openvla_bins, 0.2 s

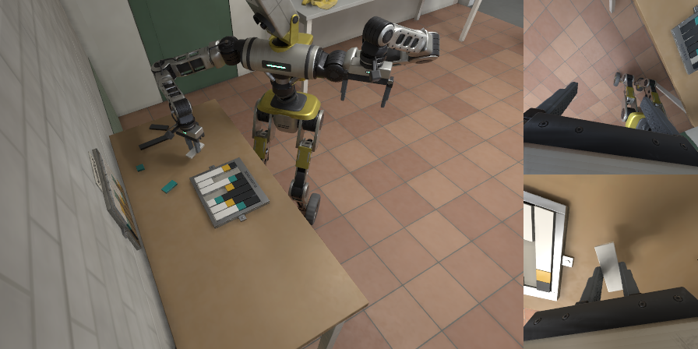R -282 -110 1323, 6 65 76, -86 -36 37, 29. L 311 -231 972, 5 66 75, -93 -24 27, 110. Base. Camera 975, -5 -66 -75

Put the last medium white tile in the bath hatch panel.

148 161 98 129 147 150 44 128 128 128 128 128 128 255 128 128 128
